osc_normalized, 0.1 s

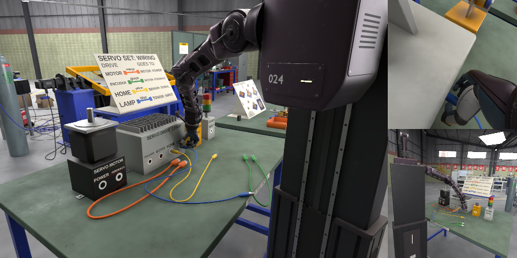R -61 -651 46, 54 -9 -84, -82 -29 -50, 17, tips 14 19 91, 14 60 91, 5 36 62, -8 34 55, -18 33 50. Base. Camera 527 257 471, -56 -78 -29, -81 58 -1

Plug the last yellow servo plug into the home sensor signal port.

[-0.003, 0.012, 0.042, 0.000, 0.000, 0.000, 0.57, 0.000, 0.000, 0.000, 0.000, 0.000, 0.000, 0.000, 0.000, 0.000, 0.000, 0.000, 0.000, 0.000, 0.000, 0.000, 0.000, 0.000, 0.000]
